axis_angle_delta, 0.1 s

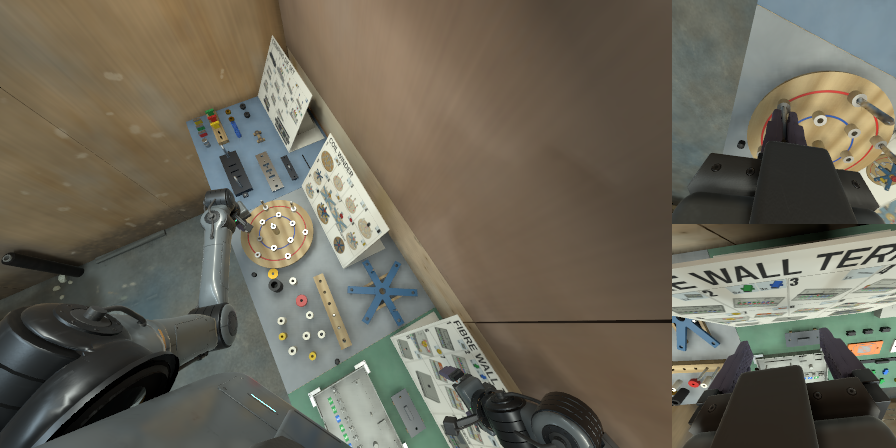R 221 -325 227, 0 0 -100, -50 -87 0, 94. L 342 500 101, 0 0 -100, 93 -37 0, 9. Base. Head 29 68. Camera 210 28 969, 33 18 -93, 48 -88 0

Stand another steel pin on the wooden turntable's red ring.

right position: 0.0 0.0 0.0
left position: 0.0 0.0 -1.0; rotation: -0.51 -0.79 -0.36 0.2; gripper: 0.0
base: 0.0 0.0 0.0
head: -0.1 0.0
